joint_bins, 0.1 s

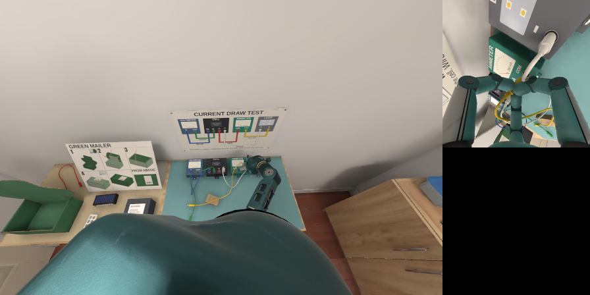R joints 2 11 82 54 -55 145, 514 141 70, 5 54 -84, -88 -37 -29, 5, tips 0 -12 137, 4 2 131, -13 7 137. Torso joints 762. Base. Head 31 54. Camera 92 38 847, 50 30 -81, 52 -85 0

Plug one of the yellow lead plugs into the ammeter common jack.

126 127 127 128 130 128 0 128 128 128 128 128 128 128 128 128 128 128 128 128 128 128
